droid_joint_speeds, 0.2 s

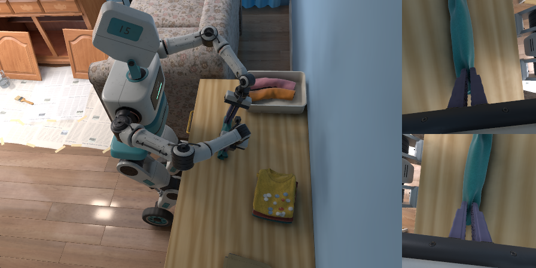R joints 95 28 -112 78 -54 78 -47, 442 -108 45, -38 26 -89, 92 0 -40, 10. L joints 96 21 -115 74 -49 75 -46, 442 67 44, -39 -26 -88, -91 0 40, 7. Torso joints 305. Base. Camera 630 -1085 1493, -17 58 -79, 98 14 -11

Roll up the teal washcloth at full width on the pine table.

[0.02, -0.05, 0.01, -0.09, 0.00, 0.06, -0.05, 0.94, 0.04, 0.02, 0.01, 0.05, -0.05, -0.04, -0.02, 0.96, 0.000, 0.000, 0.000, 0.00]
